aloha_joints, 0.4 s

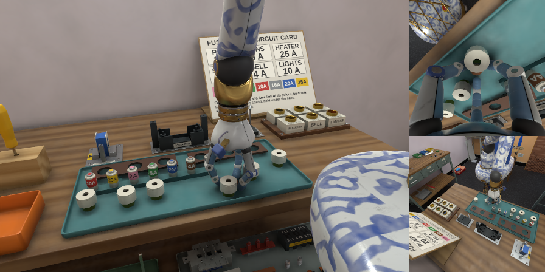R joints -54 41 -24 123 41 26 -26, 371 211 21, -2 1 -100, 92 40 -1, 35, tips 0 -26 146, 22 13 147, -22 13 146. Torso joints 580. Base. Camera -110 384 371, 88 -21 -43, -24 -97 -4
[-0.948, 0.707, -0.424, 2.139, 0.709, 0.452, -0.455, 0.25, 0.000, -0.026, 0.146, 0.022, 0.013, 0.147, -0.022, 0.013, 0.146, 0.580, 0.000, 0.000, 0.000]

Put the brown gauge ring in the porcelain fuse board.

[-0.946, 0.706, -0.422, 2.140, 0.710, 0.449, -0.458, 0.19, 0.000, -0.022, 0.146, 0.017, 0.010, 0.147, -0.018, 0.011, 0.146, 0.580, 0.000, 0.000, 0.000]
